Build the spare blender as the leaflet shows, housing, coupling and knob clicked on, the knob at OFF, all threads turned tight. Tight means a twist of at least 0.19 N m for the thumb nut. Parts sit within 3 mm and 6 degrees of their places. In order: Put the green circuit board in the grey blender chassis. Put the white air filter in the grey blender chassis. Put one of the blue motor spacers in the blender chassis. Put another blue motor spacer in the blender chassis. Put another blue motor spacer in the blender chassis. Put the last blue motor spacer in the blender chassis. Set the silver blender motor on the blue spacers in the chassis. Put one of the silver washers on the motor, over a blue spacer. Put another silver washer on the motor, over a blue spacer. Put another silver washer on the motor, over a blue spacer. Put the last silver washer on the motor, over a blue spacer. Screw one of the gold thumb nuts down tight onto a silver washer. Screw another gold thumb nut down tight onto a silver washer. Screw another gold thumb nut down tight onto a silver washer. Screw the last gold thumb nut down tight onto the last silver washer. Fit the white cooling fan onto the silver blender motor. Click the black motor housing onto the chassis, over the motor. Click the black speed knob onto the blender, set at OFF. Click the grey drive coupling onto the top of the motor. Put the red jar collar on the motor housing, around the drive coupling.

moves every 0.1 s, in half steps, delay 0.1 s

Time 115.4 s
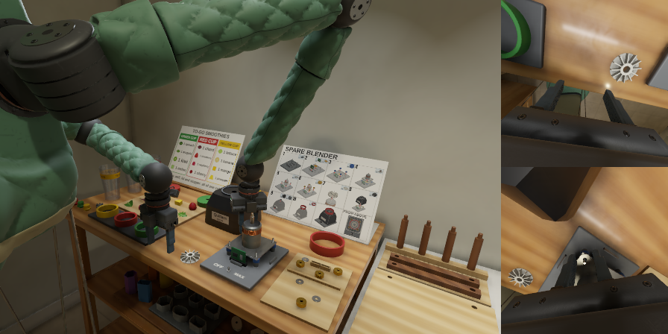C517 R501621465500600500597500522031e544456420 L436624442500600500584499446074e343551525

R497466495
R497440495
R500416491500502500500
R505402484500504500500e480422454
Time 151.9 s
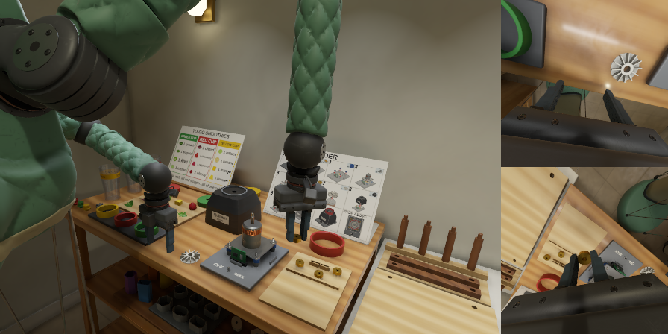C517 R529590403500600500404500473023e521409403 L436624442501600500584499446074e343551525

R489490514500490500500
R487488513500490500500
R488486512502490499500
R489486514503490501500
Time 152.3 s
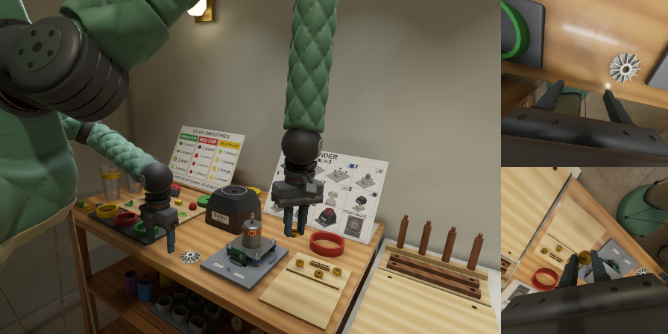C517 R528589406500600500406500466023e518407405 L436624442500600500584499446074e343551525

R489488514501490502500
R489488514501490502500
R489488514500490500500e505500491
R478492533500478500500e512506488
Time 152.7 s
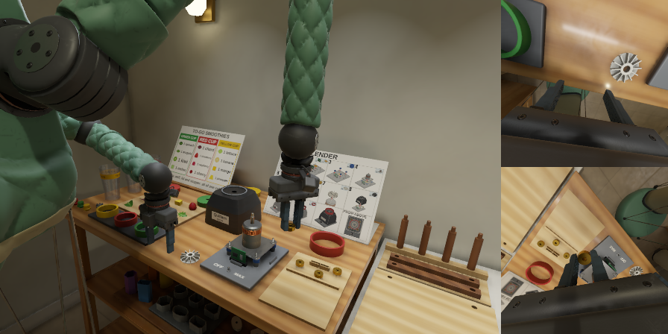C517 R526587409499600501409499459023e517406404 L436624442501600500584499446074e343551525

R461496566499456498500e530518461
R450496601501436497500e554532429
R448494615503428496500e578552401
R445496610504430498500e588576416
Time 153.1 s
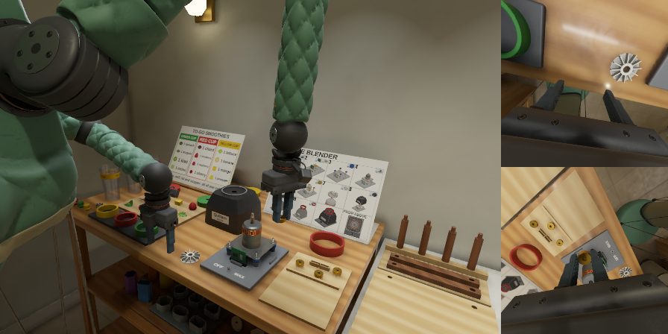C517 R520586421499600499423499437023e519406399 L436624442501600500584499446074e343551525

R447500600502434499500e586592444
R446504603500434500500e585606469
R448508602501436502500e558588527
R451526591501442502500e545584560
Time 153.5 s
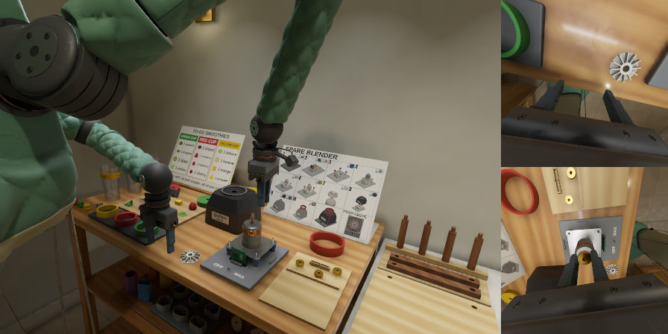C517 R510586444501600500462500407023e536422385 L436624442500600500584500446074e343551525

R459550574500452500500e555608553
R468570552501464502500e551614553
R481580529503478501500e532592564
R487584515503486501500e516576577
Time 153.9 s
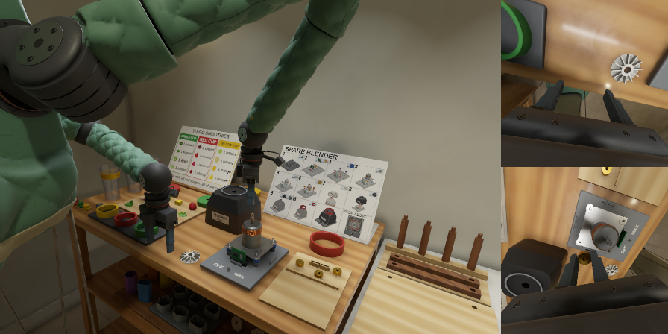C517 R502595461500600499497499400023e545440395 L436624443501600500584499446074e343551525

R491576504
R494558501500498500500
R495538498
R496522497
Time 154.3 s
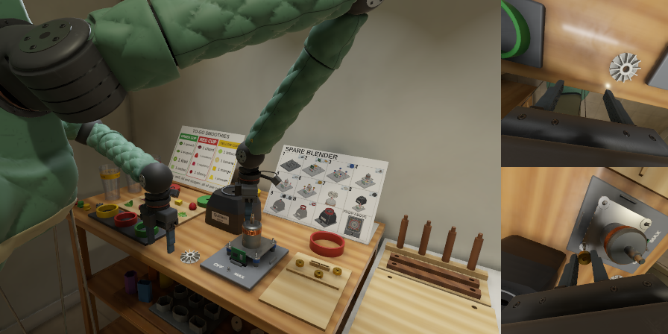C517 R501611463500600500503500400023e548453407 L436624442500600500584499446074e343551525

hold
hold
hold
hold
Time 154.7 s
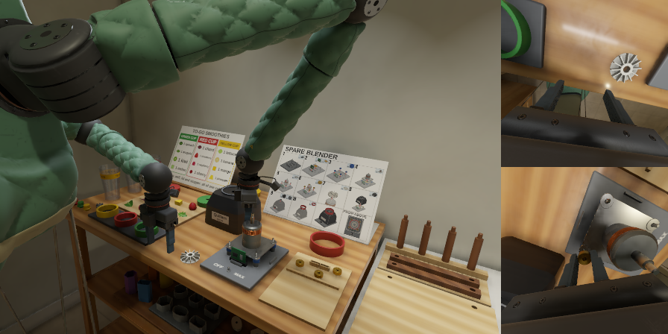C517 R501614464500600500503500400023e548456408 L436624442501600500584499446074e343551525

hold
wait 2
R496500497
R496502497
R497506499
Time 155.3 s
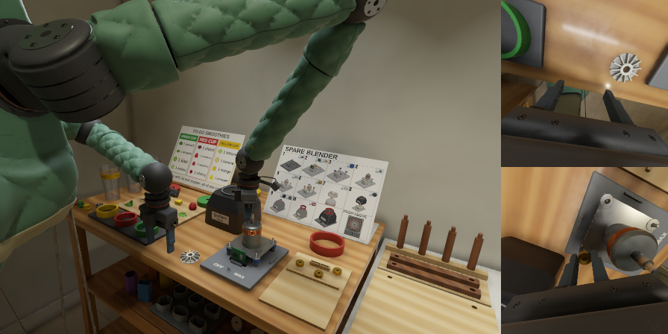C517 R501615464500600500503500400023e548456408 L436624442501600500584499446074e343551525

R499506498
R498508496
R496508497
R496506497
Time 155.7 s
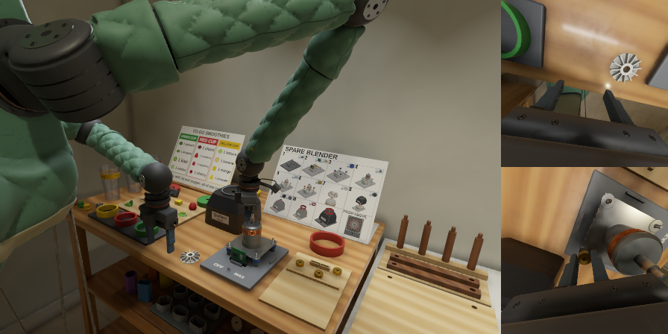C517 R501617463500600500503500400023e549457409 L436624442500600500584499446074e343551525

R496506497
R496504497
hold
R496496497
